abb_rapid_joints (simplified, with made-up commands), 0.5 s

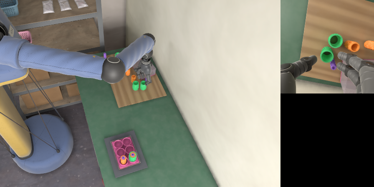R joints 88 35 -108 81 -70 1 41, 861 -266 968, 0 0 -100, -11 99 0, 53, tips 0 -38 176, 15 37 178, -15 37 178. Torso joints 896. Camera 334 -1280 2363, 26 53 -81, 92 -38 5
MoveAbsJ [88.0,34.8,-108.4,81.2,-70.5,1.2,40.6], v10, fine, tool0;
g_MoveTo 52.7;
Set_thumb [0.0,-38.2,176.5];
Set_index [15.2,36.8,178.2];
Set_middle [-15.2,37.2,177.7];
Set_torso [896.3];

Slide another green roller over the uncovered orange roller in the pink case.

MoveAbsJ [86.4,34.2,-108.6,79.7,-69.2,0.5,39.8], v50, fine, tool0;
g_MoveTo 48.7;
Set_thumb [0.0,-36.9,176.5];
Set_index [15.2,33.8,178.2];
Set_middle [-15.2,35.2,177.7];
